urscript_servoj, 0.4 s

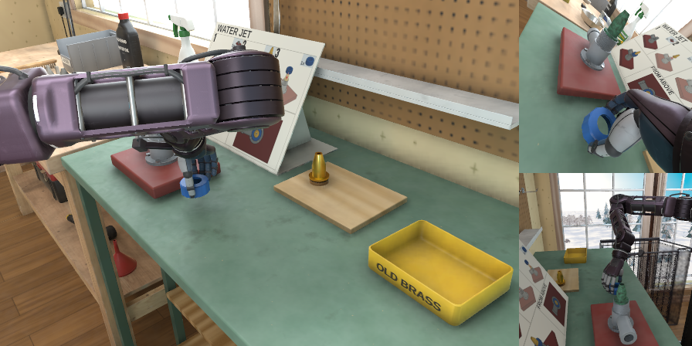R joints 96 60 -122 126 42 -43 62, 444 -153 48, -1 0 -100, 89 45 0, 51, tips 13 8 105, 18 72 105, 3 71 106, -10 64 102, -23 66 92. Torso joints 680. Base. Camera -213 -718 515, 75 47 -47, 50 -87 -7
servoj([1.6790, 1.0403, -2.1236, 2.1923, 0.7246, -0.7557, 1.0870])
rq_move(92)
set_thumb([0.013, 0.008, 0.105])
set_index([0.018, 0.072, 0.105])
set_middle([0.003, 0.071, 0.106])
set_ring([-0.010, 0.064, 0.102])
set_little([-0.023, 0.066, 0.092])
set_torso([0.680])
set_base([0.000, 0.000, 0.0000])

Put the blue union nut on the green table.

servoj([1.5977, 1.0111, -2.1416, 2.1416, 0.6053, -0.7156, 1.1548])
rq_move(137)
set_thumb([0.013, 0.028, 0.102])
set_index([0.017, 0.059, 0.104])
set_middle([0.003, 0.063, 0.105])
set_ring([-0.010, 0.062, 0.102])
set_base([0.000, 0.000, 0.0004])
